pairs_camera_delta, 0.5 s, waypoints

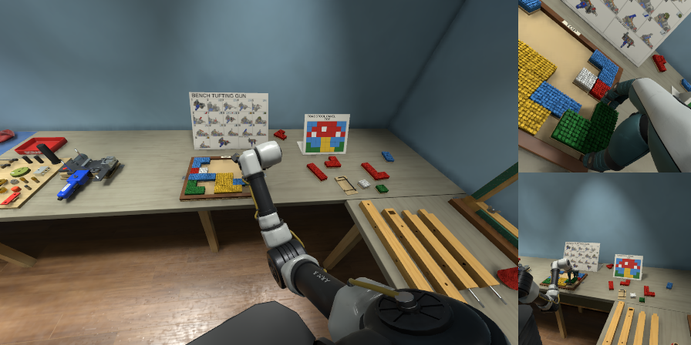R -7 14 742, -5 73 69, -11 -69 72, 74, tips 15 1 124, 24 90 125, 6 90 125, -10 43 56, -22 42 51. Base. Head -26 38. Camera 600, 5 -72 -69

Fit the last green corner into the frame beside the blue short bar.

position x=-12 y=+7 z=+4 rotation rx=+0.0 ry=+0.3 rz=+0.3 grip=-15 thumb thumb_x=+1 thumb_y=+18 thumb_z=+0 index index_x=-1 index_y=-10 index_z=+0 middle middle_x=+0 middle_y=-8 middle_z=-1 ring ring_x=+0 ring_y=+0 ring_z=+0 little little_x=+0 little_y=+0 little_z=+0 | base forward=+0 left=+0 turn_left=+0.0
